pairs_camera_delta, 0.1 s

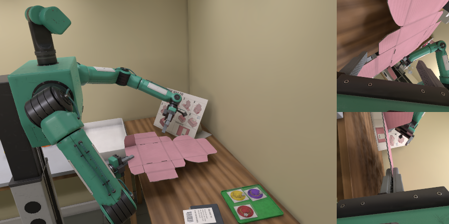R -191 240 1317, 69 -34 64, -10 -92 -38, 3. L -17 94 1530, -30 82 -48, 19 -44 -88, 110. Base. Camera 807, -5 -93 -37

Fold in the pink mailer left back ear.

R: position x=+0 y=+0 z=+0 rotation rx=+0.1 ry=+0.1 rz=-0.2 grip=-3 | L: position x=+3 y=+14 z=-5 rotation rx=+0.5 ry=-0.2 rz=+0.4 | base forward=+0 left=+0 turn_left=+0.0
